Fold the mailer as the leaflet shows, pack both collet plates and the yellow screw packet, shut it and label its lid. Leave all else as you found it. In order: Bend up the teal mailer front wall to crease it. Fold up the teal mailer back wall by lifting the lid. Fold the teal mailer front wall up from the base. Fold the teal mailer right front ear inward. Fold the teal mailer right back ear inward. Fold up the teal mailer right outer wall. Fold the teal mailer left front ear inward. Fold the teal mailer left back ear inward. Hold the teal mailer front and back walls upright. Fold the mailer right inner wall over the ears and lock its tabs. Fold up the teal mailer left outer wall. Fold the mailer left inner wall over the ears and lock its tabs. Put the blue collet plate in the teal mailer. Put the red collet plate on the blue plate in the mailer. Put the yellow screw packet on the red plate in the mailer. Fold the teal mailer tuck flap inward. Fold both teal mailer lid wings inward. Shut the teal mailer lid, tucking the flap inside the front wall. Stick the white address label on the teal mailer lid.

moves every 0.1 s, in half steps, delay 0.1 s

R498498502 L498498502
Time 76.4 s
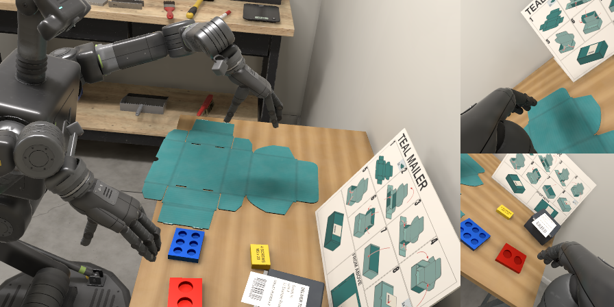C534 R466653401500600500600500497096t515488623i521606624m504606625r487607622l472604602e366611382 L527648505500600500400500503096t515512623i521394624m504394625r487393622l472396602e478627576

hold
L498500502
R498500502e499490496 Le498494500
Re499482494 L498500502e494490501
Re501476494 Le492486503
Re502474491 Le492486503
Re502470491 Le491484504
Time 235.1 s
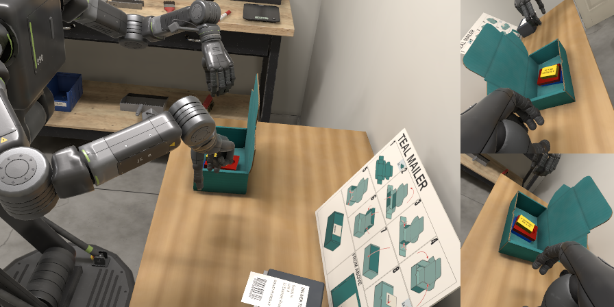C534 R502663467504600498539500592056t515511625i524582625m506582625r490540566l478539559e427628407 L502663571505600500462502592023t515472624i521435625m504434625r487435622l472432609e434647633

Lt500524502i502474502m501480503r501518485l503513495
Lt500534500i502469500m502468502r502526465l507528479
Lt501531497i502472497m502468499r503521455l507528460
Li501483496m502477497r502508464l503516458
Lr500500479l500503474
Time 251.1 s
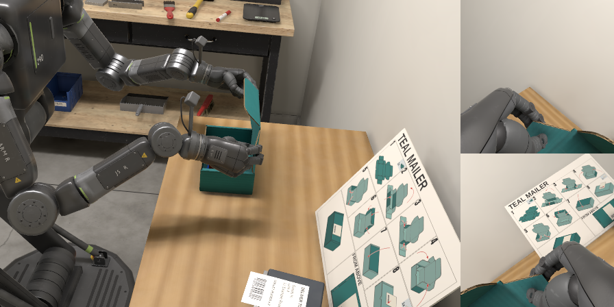C534 R529657486566537565571495430000t515537624i523551624m505553625r490541557l478541552e412675445 L528657552570536438433502426000t515462624i523448624m505446626r490458556l478458551e420675603

R463500526500542500500e477534593 L468500464500466500500e497516430
R470500534500540500500m500491495r500502499e488522579 L472502459498476500500t502486495m499513493e506506456
R474500541500532500500e499512562 L472506459498486498500e509500484
R476500545500524498500t501512495i498492496e504506540 L468514470496494494500e494502504
R474504543502514496500e501502514 L461526482496500492500e473510513
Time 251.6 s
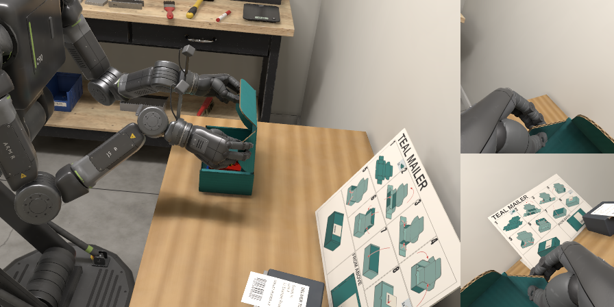C534 R522657491583537542548494412000t515540623i524553625m506553624r490543556l478542551e409680461 L522657546582535455451502413000t516461624i523447625m506448624r490457556l478458551e420678594

R470512536504506494500i497490496m500493497e491500488 L457536490494502492500t499486494i499507498m499509495e455514516
R463522524504500494500e480502469 L455546490496504494500e442518511
R459532516504498492500i498491497m500494498e468504464 L459552490496504494500e438520503
R461540512506496492500e457508474 L466558494496504494500t498488495i498509496m500512493e440516505
R465544512506496492500e451510484 L474552495496504496500
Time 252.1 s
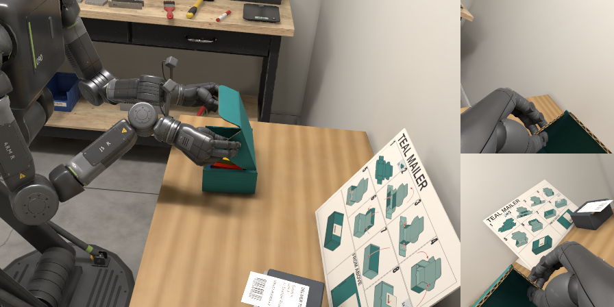C534 R515661494587533538542494409000t515539623i523554625m507553625r490543555l478542551e406680457 L514663545585528455452503412000t517460623i524445626m505446625r490457556l478458551e410680596

R469550512504496492500i498489495m499492495e449510491 L486536497496504498500
R476542509504496494500
R486532509502496498500 L500510496
L502502494
Lt500485495i498507498m499512494
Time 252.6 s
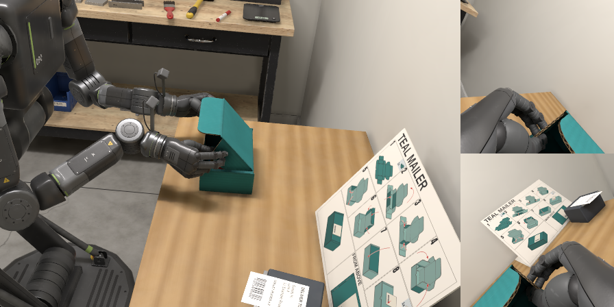C534 R509669495589525539542494409001t518539623i525555625m507554624r490543555l478542551e396682455 L510670545586525455453502412002t514462623i524446625m506446625r490457556l478458551e404682597

Rt497513495i496488495
Lt501488496i499505498m499509495
Lt500495498i500502499m499504498
L500498494t501500500i501500500m499500500
L498498494t500501500i500499500m500499500
